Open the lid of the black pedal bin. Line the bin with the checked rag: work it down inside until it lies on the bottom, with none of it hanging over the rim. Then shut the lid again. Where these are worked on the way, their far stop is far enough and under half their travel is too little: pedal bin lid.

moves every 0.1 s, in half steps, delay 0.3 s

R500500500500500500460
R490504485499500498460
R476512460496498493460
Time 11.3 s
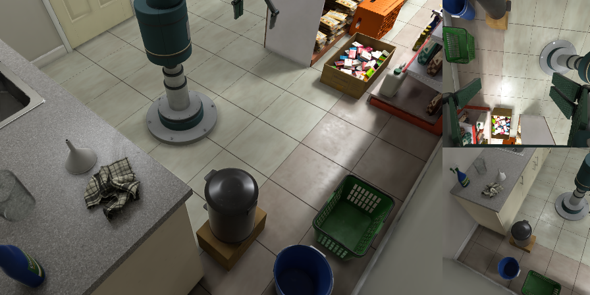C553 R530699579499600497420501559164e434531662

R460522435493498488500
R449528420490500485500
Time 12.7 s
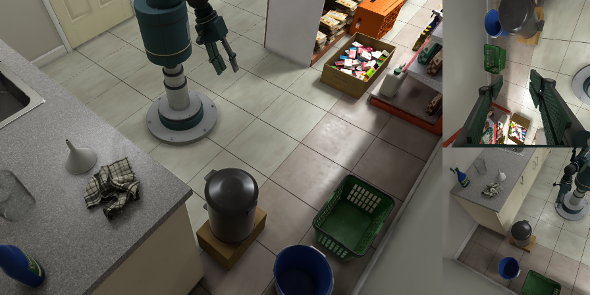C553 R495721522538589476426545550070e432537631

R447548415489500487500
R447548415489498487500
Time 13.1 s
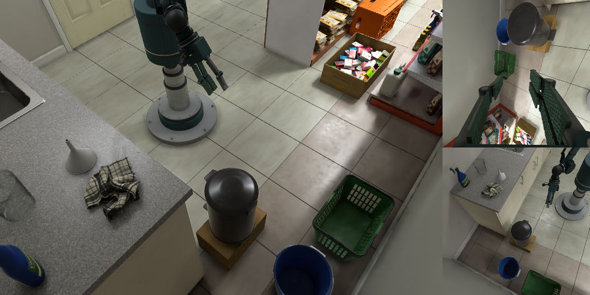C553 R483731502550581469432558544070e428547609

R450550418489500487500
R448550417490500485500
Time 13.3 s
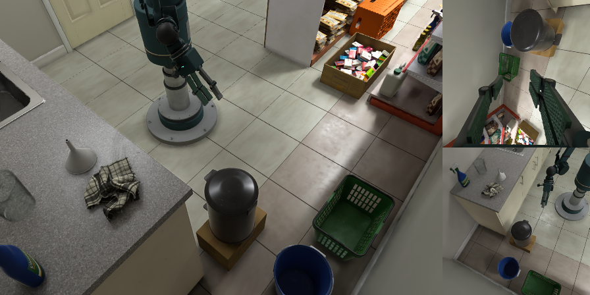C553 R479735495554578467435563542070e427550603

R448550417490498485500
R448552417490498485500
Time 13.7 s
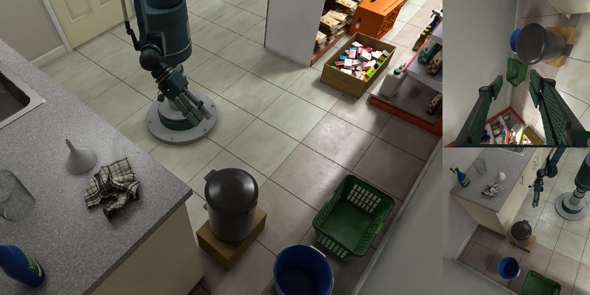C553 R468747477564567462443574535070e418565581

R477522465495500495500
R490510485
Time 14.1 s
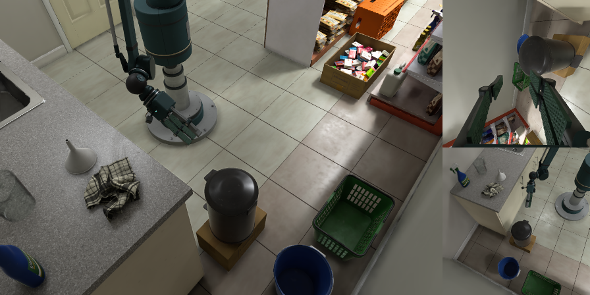C553 R458756462571557459451582529070e409582565

hold
hold
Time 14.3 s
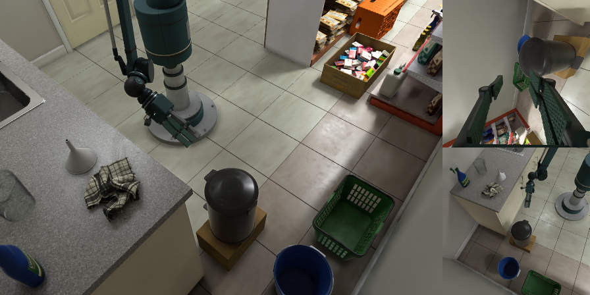C553 R458757461571557459451582529070e408585563

hold
R500508500e500508500
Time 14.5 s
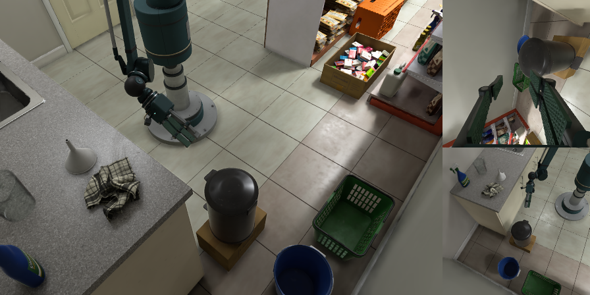C553 R458757461571557459451582529070e408584563

R500520500e500520500
R500530500e500530500
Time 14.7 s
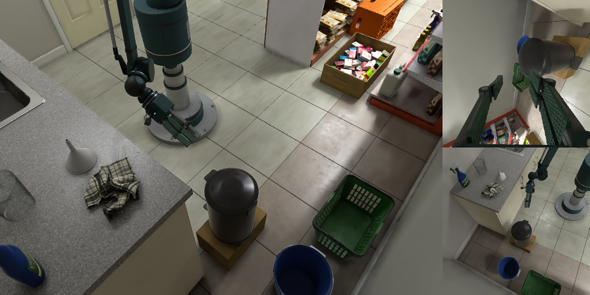C553 R458757461570558458451582529070e408584563

R500538500e501540498
R500550500e499548496
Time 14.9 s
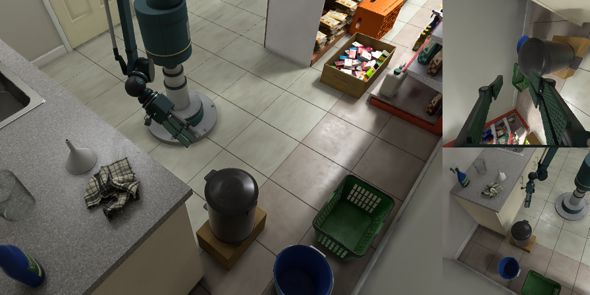C553 R458759461570558458450582529070e408586563

R500556500e500554492
R500548500e499546496
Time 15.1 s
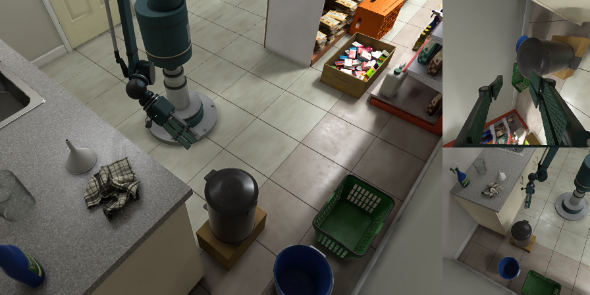C553 R458763461570558458451582529070e408591563

R500536500e500538500
R500538500e499538502
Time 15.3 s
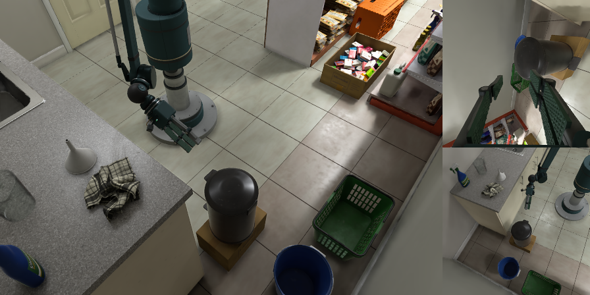C553 R458768461570557458451582529070e408594563

R500542500e500542500
R501542498e500542500
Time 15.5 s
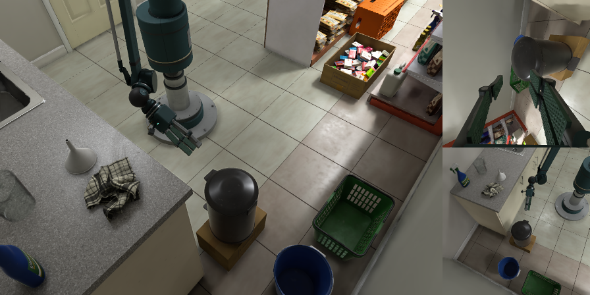C553 R458773461571557458451582529070e408599562

R500542500e501544498
R500546500e501544498
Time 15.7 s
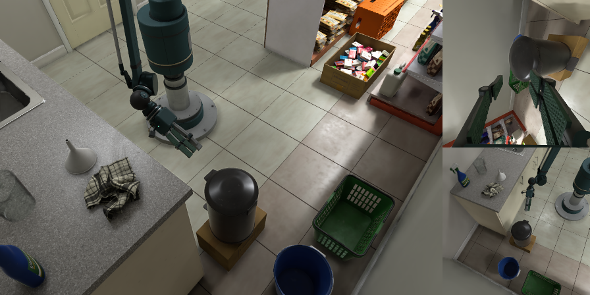C553 R458779461570557458451582529070e408606562

R500540500e500542500
R500540500e500540500
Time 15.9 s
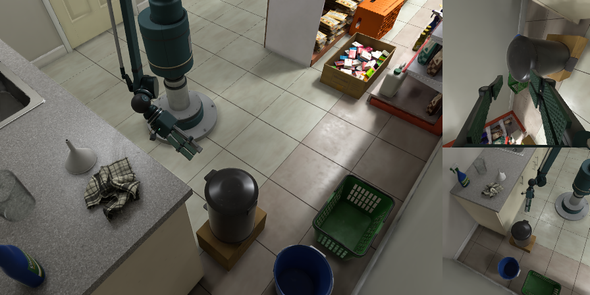C553 R458782461570557458451582529070e408608562

R500542500e500542500
R500544500e500542500
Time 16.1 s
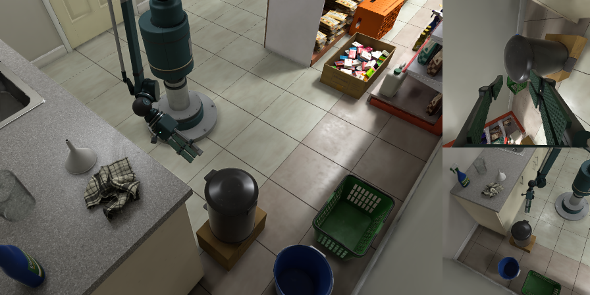C553 R458788461570557458451582529070e408615562

R500536500e499536502
R500524500e500526508
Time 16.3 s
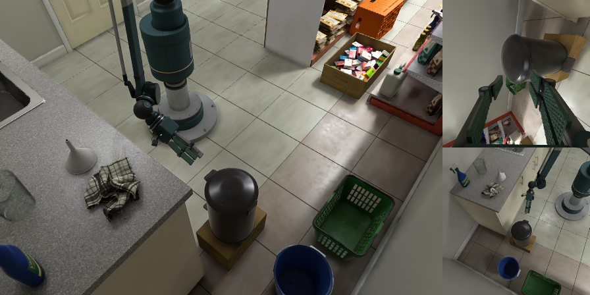C553 R458793461570557458451582529070e408620562

R500510500e500514508
Re503502505
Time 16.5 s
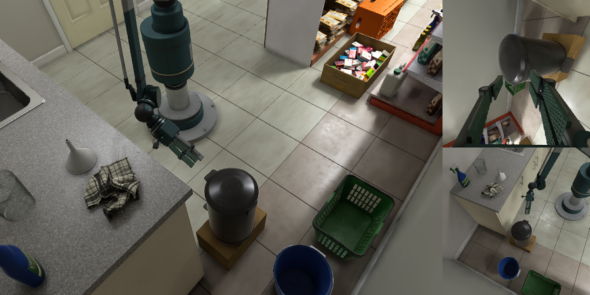C553 R458797461570557458451582529070e408624562

hold
hold
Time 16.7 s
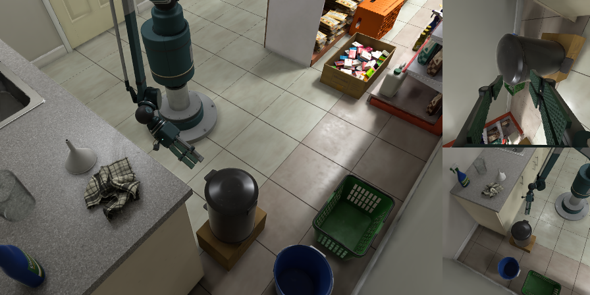C553 R458798461570558458451582529070e408626564

hold
R513526491
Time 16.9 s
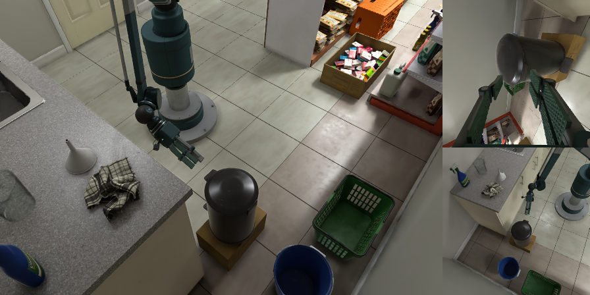C553 R458798461570558458451582529070e408626564

R526552480
R534560474
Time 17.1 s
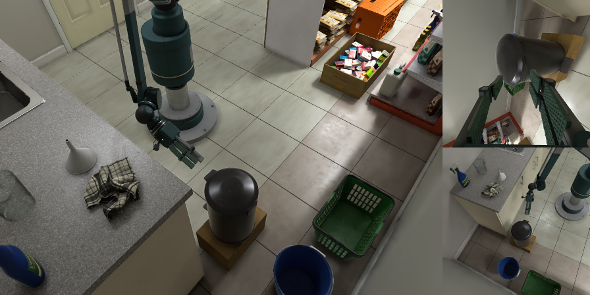C553 R458798461570558458451582529070e408626563

R533552478
R535544477
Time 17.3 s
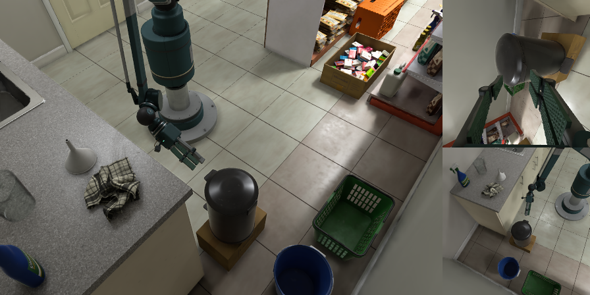C553 R461804459570557458451582529070e410631559

R535532477
R535520477
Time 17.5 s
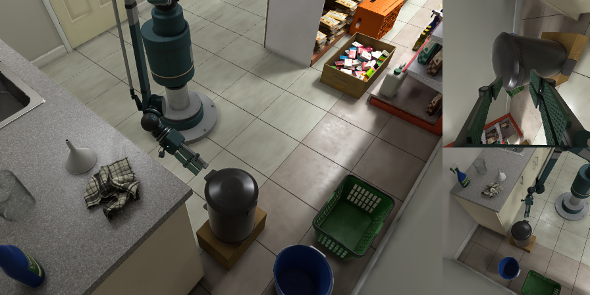C553 R465810456571557458451582529070e412637555

R532506480
R520478487500502500500
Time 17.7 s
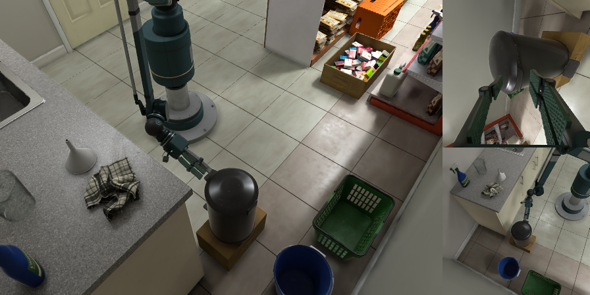C553 R469814454571557458451582529070e415641553

R510446494502504501500
R506420493506504502500
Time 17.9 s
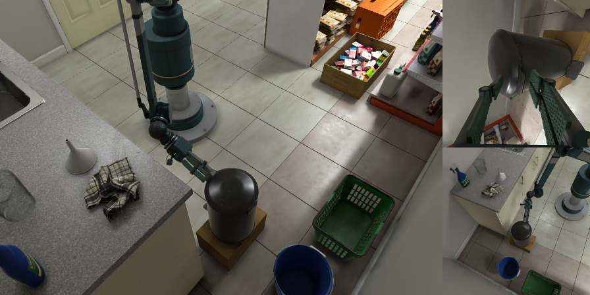C553 R473815451571558459451582530070e417642552

R513404489506504500500
R519398482506506500500
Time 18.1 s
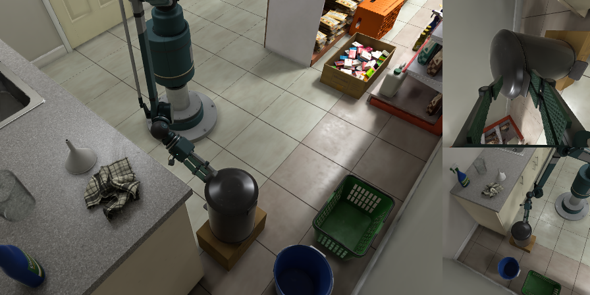C553 R474809450570558458451581531070e418637555

R527400476504506499500
R533404470505504497500
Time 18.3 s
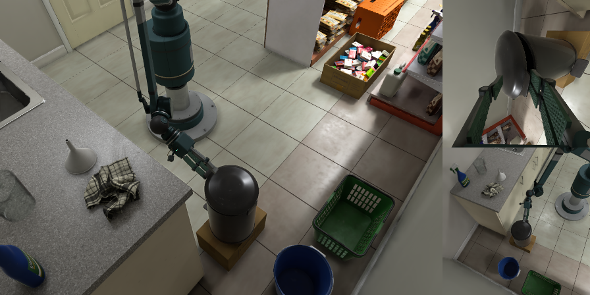C553 R475799449569560460450580534070e419629561

R539408463505504497500
R547414459502506499500
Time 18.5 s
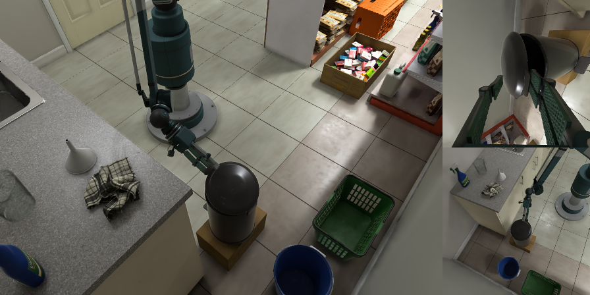C553 R478788447567562460450578538070e421621568

R552420454502506499500
R557426449503506497500
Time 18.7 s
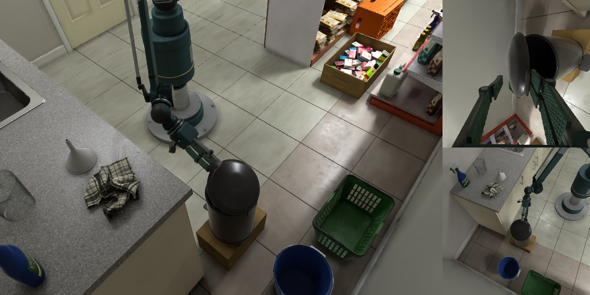C553 R482777443567564462450576541070e423615573

R558432446503506497500
R564440441502506499500
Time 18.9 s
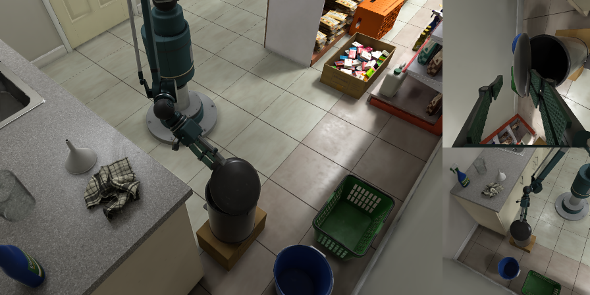C553 R486771439565565462450575543070e424613575

R569446438502506499500
R574456435503506497500
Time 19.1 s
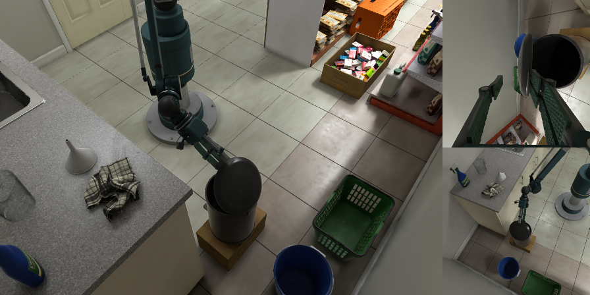C553 R494761432564567463450573547070e428611578

R575464431503506497500
R577474430503506497500
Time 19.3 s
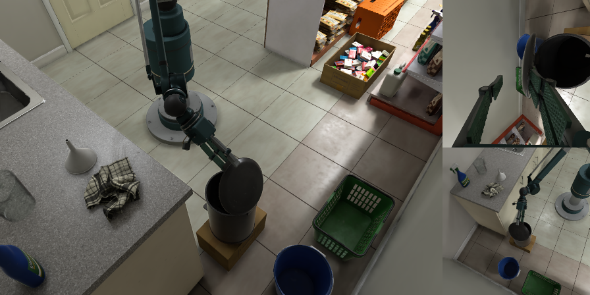C553 R501755425563569463450572549070e432611578

R575482431503506497500
R564492441501506498500
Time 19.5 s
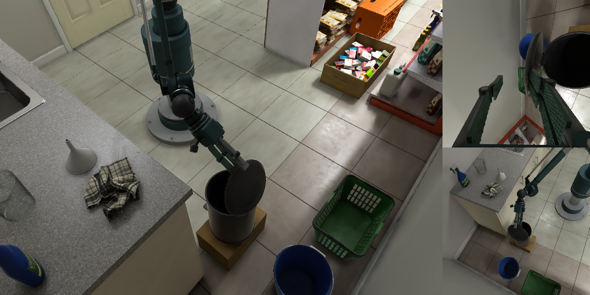C553 R507752420562570464451570551070e433613577

R550496456501506498500
R527498476
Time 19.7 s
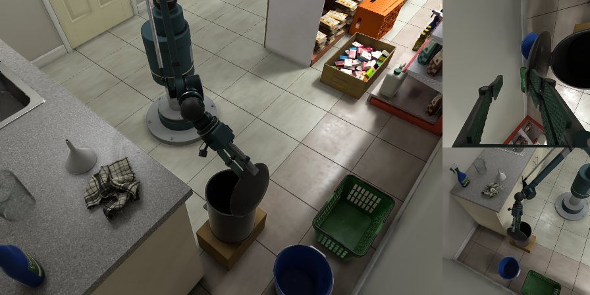C553 R518748411561571465452568555070e439619572

hold
R500500500
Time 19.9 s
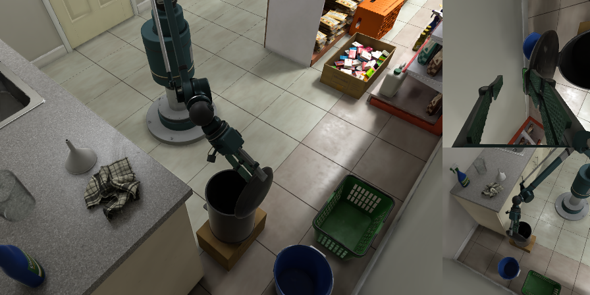C553 R523748406560572465452567557070e442623569

hold
hold
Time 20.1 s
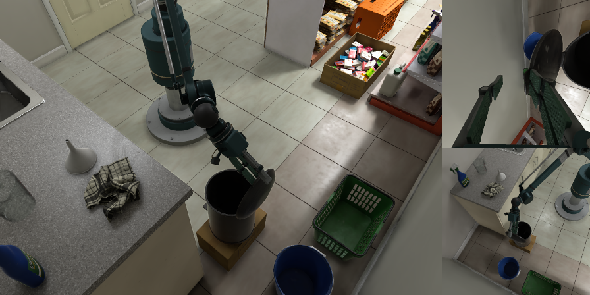C553 R525748405560571465453568557070e443623569

R500500500
R490488506
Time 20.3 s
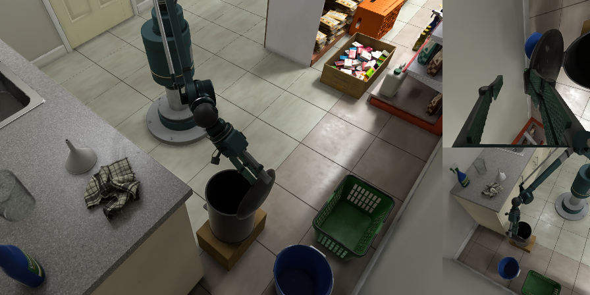C553 R525748405561571464454568556070e443623569

R475466514499500502500
R457442519496500505503
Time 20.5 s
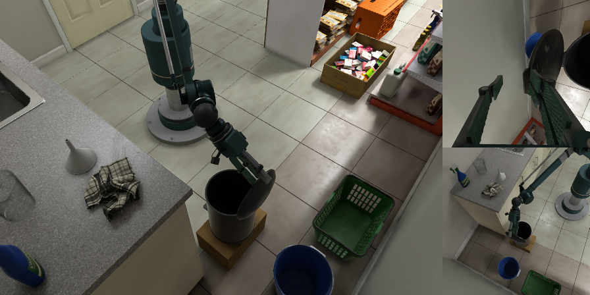C553 R525748405561571464454568556070e442623569

R444428522492500512500
R430426512490498520500
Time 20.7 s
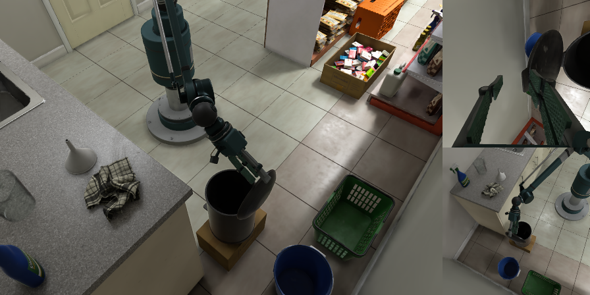C553 R522744406560571464454568556070e441620571

R422434495486498527500
R415442483483498531500
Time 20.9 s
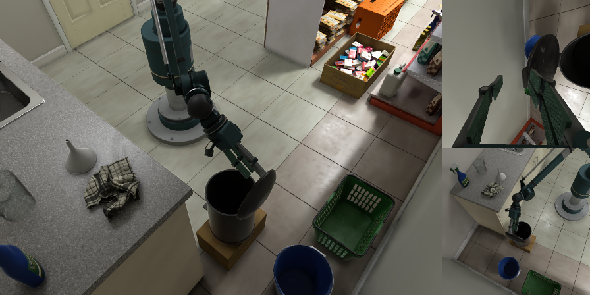C553 R516736408557572462451568554070e438614577

R414442483482498535500
R410446481482498535500
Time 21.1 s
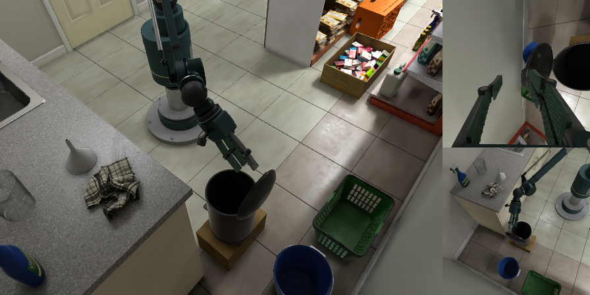C553 R510731409553575460445566552073e437611580

R409446483482500535500
R404450480482500535500
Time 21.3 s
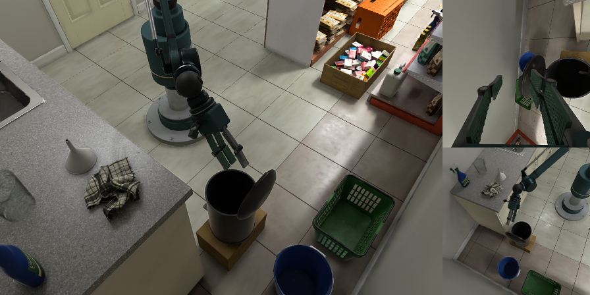C553 R498723406542579455435561545073e434605586

R402454479480498534500
R398460478481500532500
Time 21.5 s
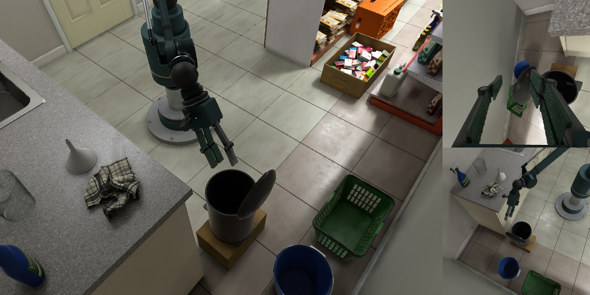C553 R490718405535580451429556542073e433603588

R398464478483500531500
R396470478483500531500
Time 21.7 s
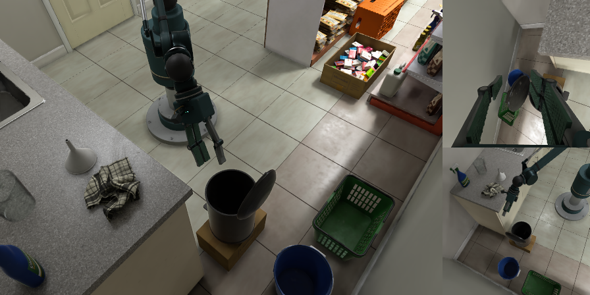C553 R477711402523580445420548536073e430599593

R394474479484500529500
R394478479484500529500
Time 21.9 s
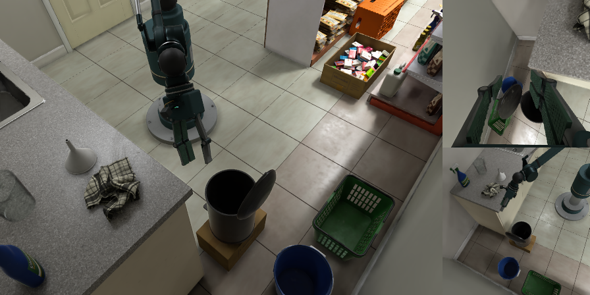C553 R466707400515579440415541533073e428597595

R394478479484500529500
R394480479484500529500
